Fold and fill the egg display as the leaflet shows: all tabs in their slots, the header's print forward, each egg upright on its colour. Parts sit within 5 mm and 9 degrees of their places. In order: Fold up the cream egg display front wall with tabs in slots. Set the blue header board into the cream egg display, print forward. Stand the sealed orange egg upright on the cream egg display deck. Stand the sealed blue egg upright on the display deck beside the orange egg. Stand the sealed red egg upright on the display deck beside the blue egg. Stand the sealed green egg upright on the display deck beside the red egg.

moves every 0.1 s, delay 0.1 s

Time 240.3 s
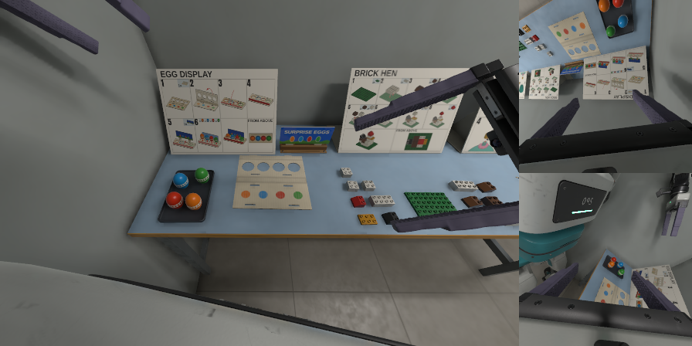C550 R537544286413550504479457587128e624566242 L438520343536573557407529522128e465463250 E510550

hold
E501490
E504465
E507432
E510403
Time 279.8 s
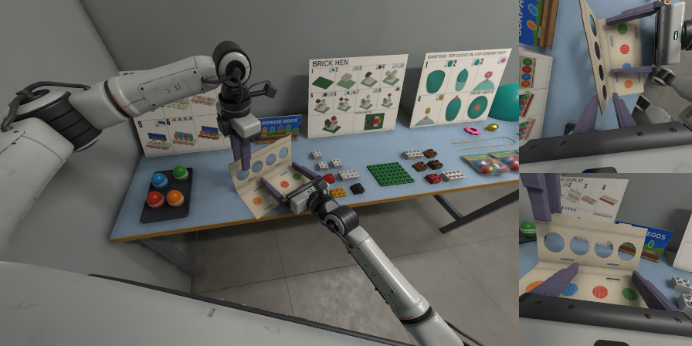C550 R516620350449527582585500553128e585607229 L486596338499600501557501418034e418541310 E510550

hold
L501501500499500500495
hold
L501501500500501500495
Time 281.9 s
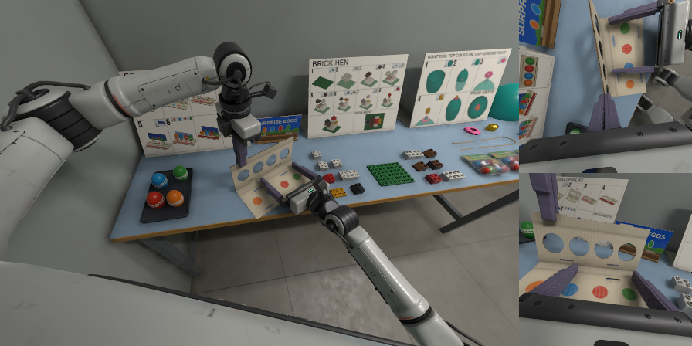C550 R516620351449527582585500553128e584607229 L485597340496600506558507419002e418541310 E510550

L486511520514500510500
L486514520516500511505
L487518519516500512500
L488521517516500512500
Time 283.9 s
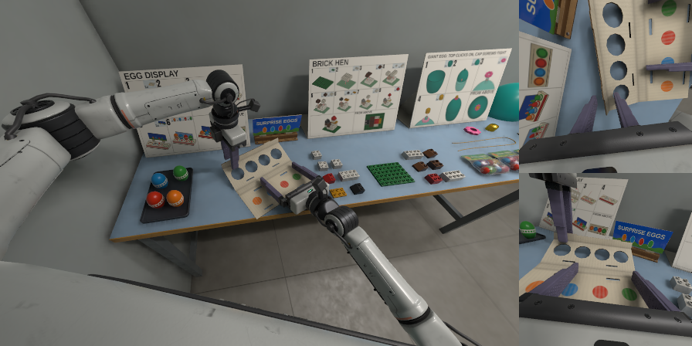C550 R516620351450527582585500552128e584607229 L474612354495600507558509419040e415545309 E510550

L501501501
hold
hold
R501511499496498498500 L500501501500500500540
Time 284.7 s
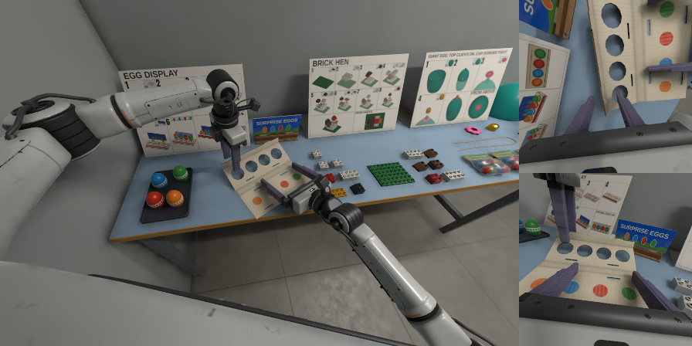C550 R516618347446532578582500557128e589605229 L476612352496600506558507419074e415545308 E510550

R506496462496499497500 L510502485497500498540
R508500459496500497500e513497469 L512502484497500498523
R507502463496500497500e513496472 L511503485497500498500
R505507474497500498500e507497479 L508505489498500498500
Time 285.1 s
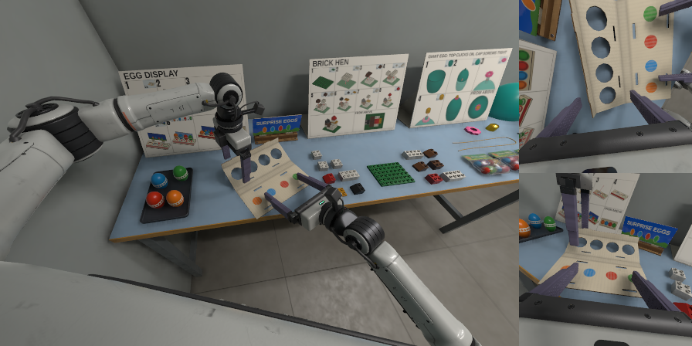C550 R519618330447539575582500558128e594604217 L480613346499600502558502419116e415546308 E510550

R503512487e504498487 L505507492498500499500
R502515495e502499493 L503508495
R501517499e500500497 L504507496
R501520499e499500499 L509497496
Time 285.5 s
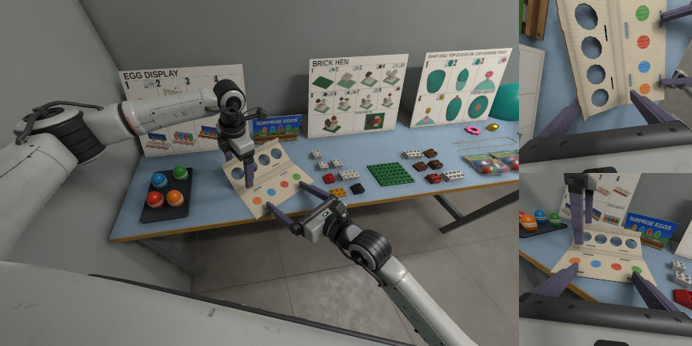C550 R520620327447537576582500557128e596603213 L482616343500600500558500419116e416548309 E510550

R501522499e498501500 L515487495
Re497502500 L524480493
R501523499 L530477492
L536480490
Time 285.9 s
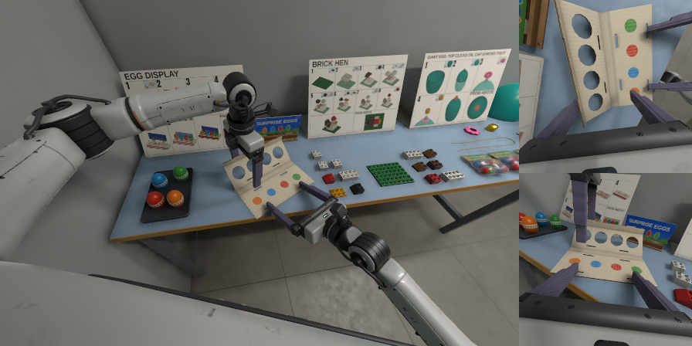C550 R520620328446535577582500558128e596603213 L492607340499600500559501419116e423545311 E510550

L537487489
L532501489
L526516491
L515531495
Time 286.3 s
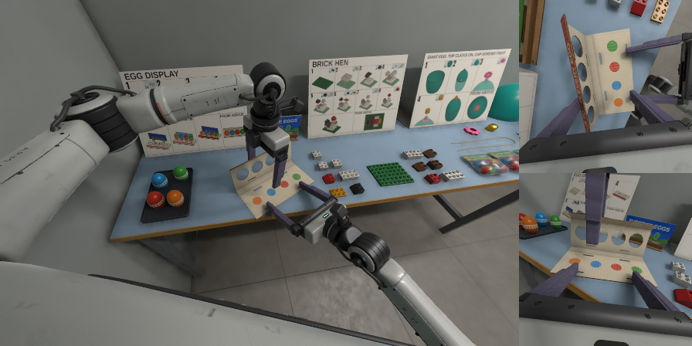C550 R520620328446535577582500558128e596603213 L505607336499600501559501419116e434545313 E510550

L506538498
L502535499
L503525498
L505512494
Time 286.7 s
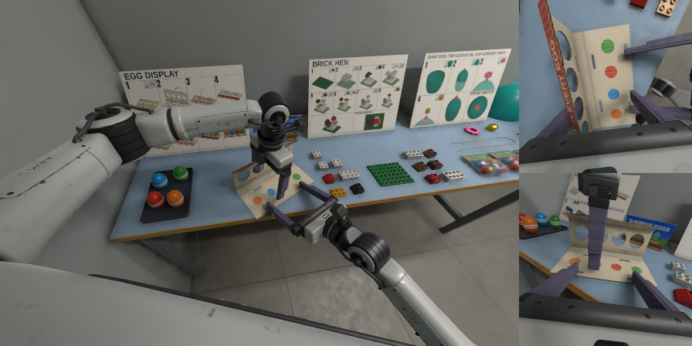C550 R520620328446535577582500558128e596603213 L506620335499600500558500419116e435551312 E510550

L507501490
L510497486
L514497480
L517502478498501498500
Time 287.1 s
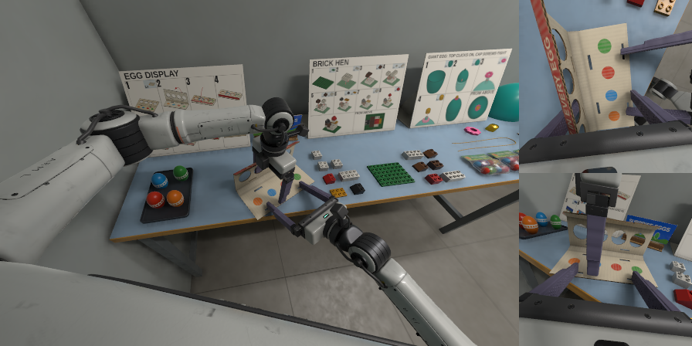C550 R521620327446535576581500558128e597603212 L508619332498600503559504420119e437551312 E510550

L518508477497502498507
L517511479495502496500
R500522500
L506511492
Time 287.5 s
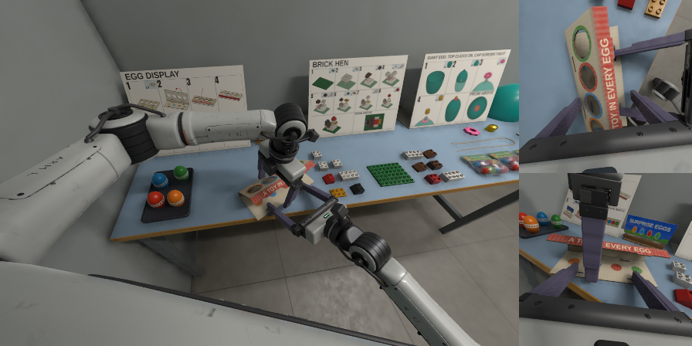C550 R520620328445535576581500558128e597603214 L512618328496600506560508420117e441550313 E510550

L499505503
L492496514494502496510
L488486519
L486472511498501498489
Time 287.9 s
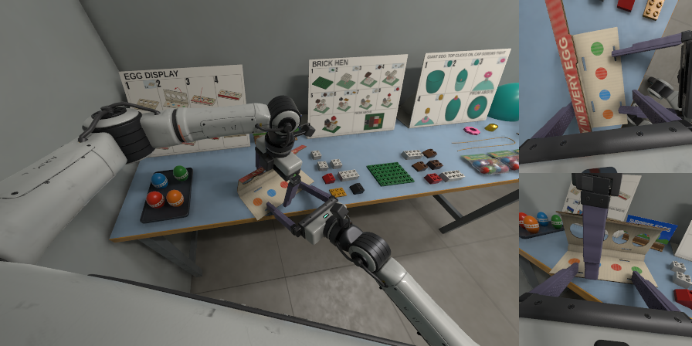C550 R520620327445535576581500558128e597603213 L509614331499600501559501419126e436548312 E510550

L485466501
L482470492
L478478487
L481486489
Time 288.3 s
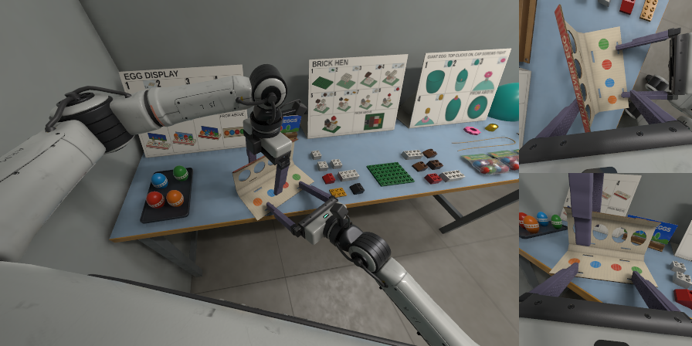C550 R520620327445535576581500558128e597603213 L500601328500600501558501419115e427543312 E510550

L489493494
L496497497
hold
L499501501499500500500
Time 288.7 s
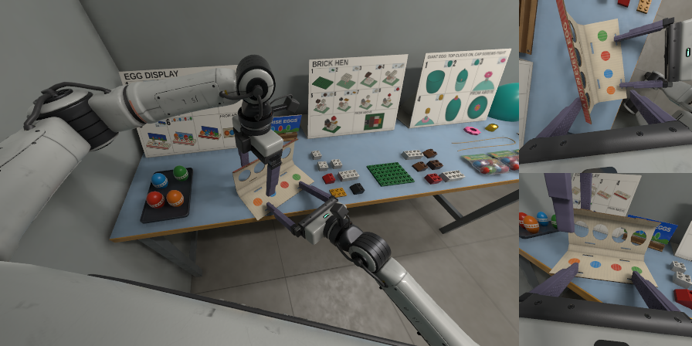C550 R520620327445535576581500558128e597603213 L497598326500600501558501419115e424542312 E510550

hold
hold
hold
hold
L507506507
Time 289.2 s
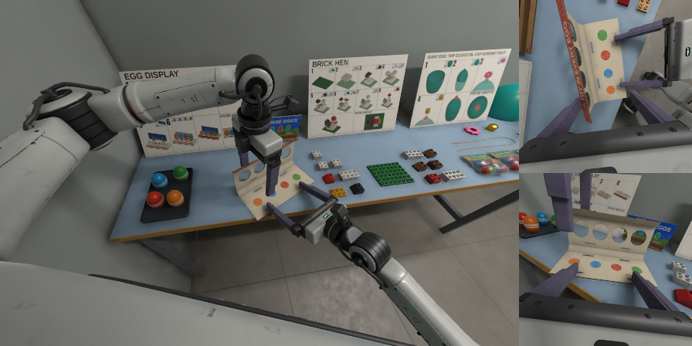C550 R520620327446535576581500558128e597603213 L497598326500600500558500419115e424542312 E510550

L515512512500499500500
L521520515
L523525516500499500500
L516531511
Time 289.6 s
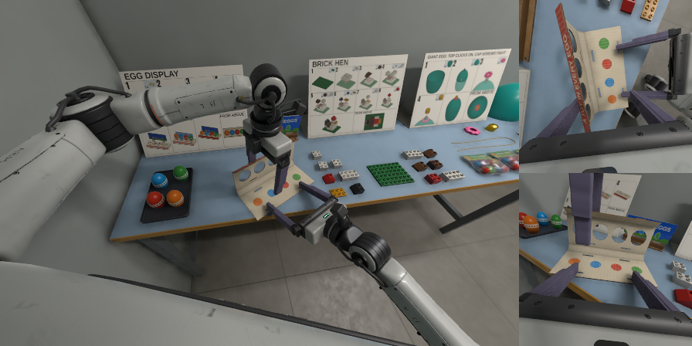C550 R520620327446535576581500558128e597603213 L505606332500600500559500420115e433545313 E510550

L508534505
L503530501
L503521498
L506511493
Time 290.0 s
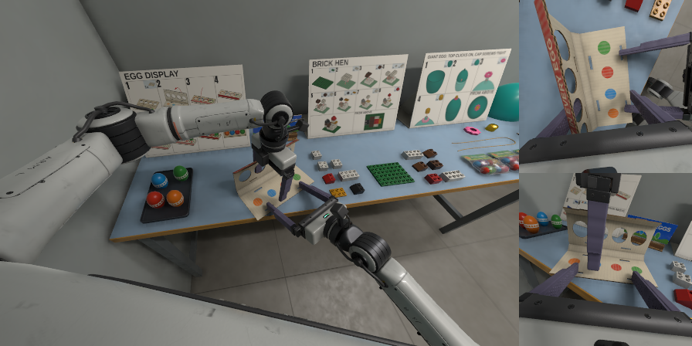C550 R520620327446535576581500558128e597603213 L508618332500600500560501420115e436550312 E510550

L509505489
L512504485
L514508481
L514514482
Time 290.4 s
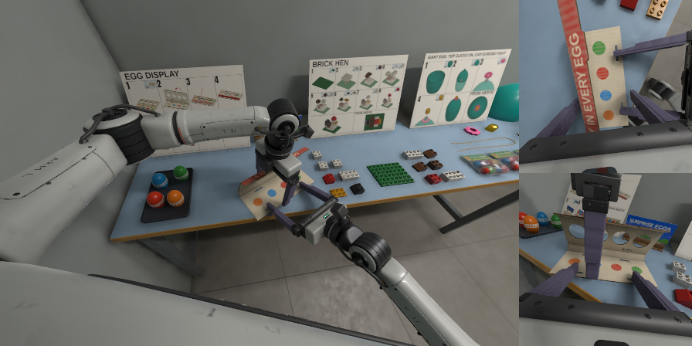C550 R521620327446535576581500558128e597603213 L511618329498600504560505420117e439550312 E510550

L511518485
hold
L502512498
L497504505
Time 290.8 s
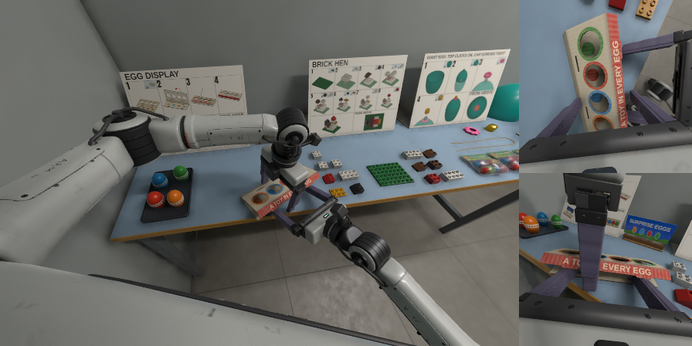C550 R520620328445535576581500558128e597603213 L513619325497600504560505420115e441551312 E510550

L492496512
L488487518
L486477518497500498500
L486469509
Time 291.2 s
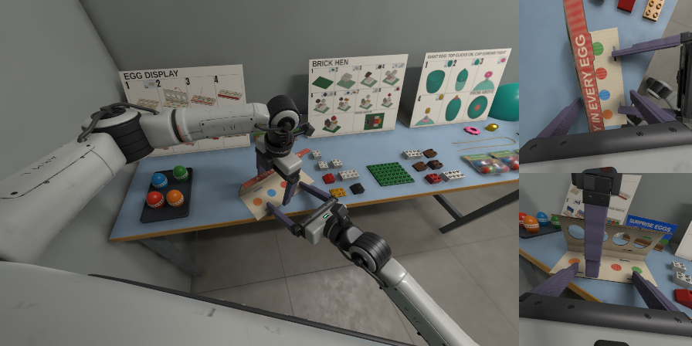C550 R520620327445535576581500558128e597603213 L508613331499600501560501420115e436548312 E510550

L485468498
L481472490
L479479487
L484488489
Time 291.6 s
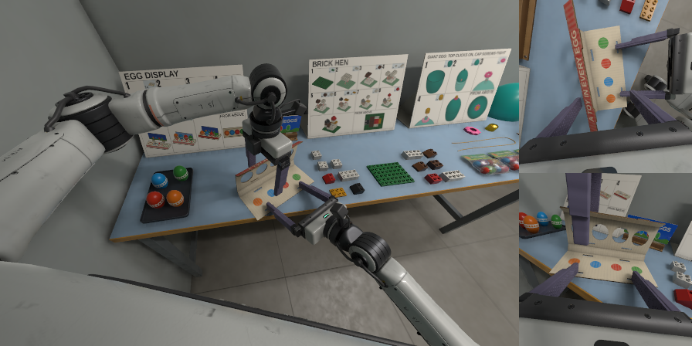C550 R520620327446535576581500558128e597603213 L501600327500600501560501420115e427543312 E510550

L490494494
L496498498
L498500501
hold
